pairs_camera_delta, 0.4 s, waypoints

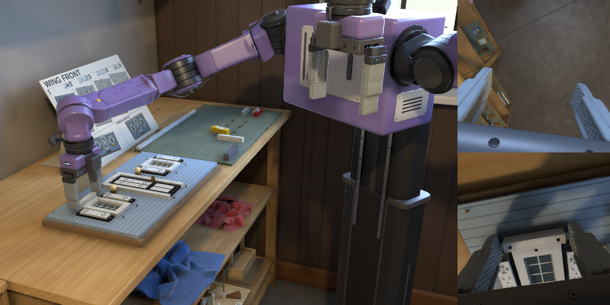R -352 109 1227, 0 93 37, 36 -35 86, 79. L 170 -83 754, 1 93 37, 55 31 -77, 94. Base. Camera 600, -1 -93 -37

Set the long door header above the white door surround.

R: position x=+0 y=-7 z=-3 grip=+1 | L: position x=+0 y=+0 z=+0 | base forward=+0 left=+0 turn_left=+0.0
